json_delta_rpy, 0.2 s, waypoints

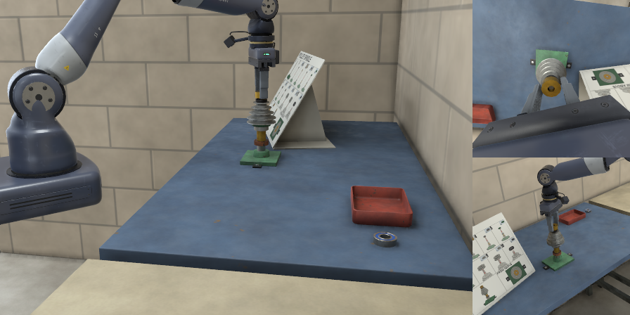R 622 -76 188, 0 0 -100, 37 93 0, 39. Base. Camera -176 -1168 382, 53 81 -27, 84 -55 -1

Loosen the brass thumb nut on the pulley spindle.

{"arm": {"position": {"x": 0.1, "y": -0.2, "z": 0.1}, "rotation": {"roll": 0.0, "pitch": -0.4, "yaw": -0.1}, "grip": 0.45}, "base": {"forward": -0.1, "left": -0.2, "turn_left": 0.0}}
